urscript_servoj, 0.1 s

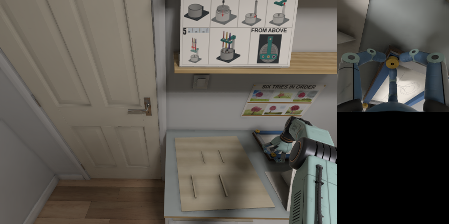R joints 35 71 40 4 63 -34, 556 -407 38, 1 0 -100, 100 -5 1, 33, tips 0 -24 132, 21 12 132, -21 12 133. Torso joints 307. Base. Camera 56 211 771, 78 1 -63, 1 -100 0
servoj([0.6173, 1.2473, 0.7065, 0.0631, 1.1038, -0.5910])
rq_move(197)
set_thumb([0.000, -0.024, 0.132])
set_index([0.021, 0.012, 0.132])
set_middle([-0.021, 0.012, 0.133])
set_torso([0.307])
set_base([0.000, 0.000, 0.0000])

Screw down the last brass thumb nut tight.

servoj([0.6173, 1.2475, 0.7062, 0.0651, 1.1053, -1.0444])
set_thumb([0.000, -0.023, 0.132])
set_index([0.020, 0.011, 0.132])
set_middle([-0.021, 0.013, 0.133])
set_base([0.000, 0.000, 0.0002])
